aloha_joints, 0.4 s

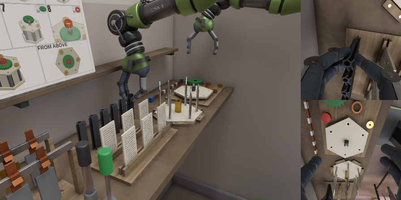R joints 0 -1 99 22 -63 164, 514 -157 202, -6 21 -98, -96 -28 0, 100, tips 0 -59 145, 12 58 147, -12 57 146. L joints 5 26 50 -3 -103 4, 575 284 105, 20 11 -97, -97 -11 -22, 3, tips 0 11 146, 12 -9 147, -12 -9 147. Torso joints 842. Base. Camera 134 777 351, 55 -75 -36, -81 -58 -3
[0.089, 0.445, 0.869, -0.059, -1.794, 0.063, 0.03, 0.000, 0.011, 0.146, 0.012, -0.009, 0.147, -0.012, -0.009, 0.147, 0.005, -0.014, 1.732, 0.389, -1.097, 2.869, 0.79, 0.000, -0.059, 0.145, 0.012, 0.058, 0.147, -0.012, 0.057, 0.146, 0.842, 0.000, 0.000, 0.000]

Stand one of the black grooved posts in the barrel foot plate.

[0.090, 0.417, 0.981, -0.060, -1.877, 0.058, 0.00, 0.000, 0.002, 0.142, 0.012, -0.002, 0.144, -0.012, -0.003, 0.144, 0.005, -0.014, 1.732, 0.389, -1.097, 2.869, 0.79, 0.000, -0.058, 0.145, 0.012, 0.058, 0.146, -0.012, 0.058, 0.146, 0.842, 0.000, 0.000, 0.000]
